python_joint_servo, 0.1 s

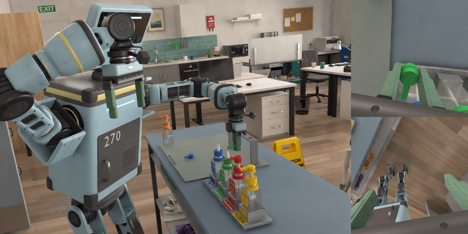R joints 146 50 -96 101 -55 112 -124, 361 -268 1335, 0 0 -100, 0 -100 0, 110. L joints 100 64 -94 104 -91 85 -102, 440 363 1003, -1 0 -100, 62 -79 -1, 27. Torso joints 504. Base. Camera 886 -921 1515, -49 84 -25, 87 48 -9
right.servo_j([2.549, 0.871, -1.679, 1.760, -0.957, 1.948, -2.157])
right.gripper.move(0.110)
left.servo_j([1.737, 1.112, -1.649, 1.811, -1.594, 1.487, -1.779])
left.gripper.move(0.027)
torso.move(0.504)
base.move(0.000, 0.000, 0.000)

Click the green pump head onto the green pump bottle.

left.servo_j([1.767, 1.015, -1.618, 1.825, -1.574, 1.543, -1.634])
left.gripper.move(0.000)
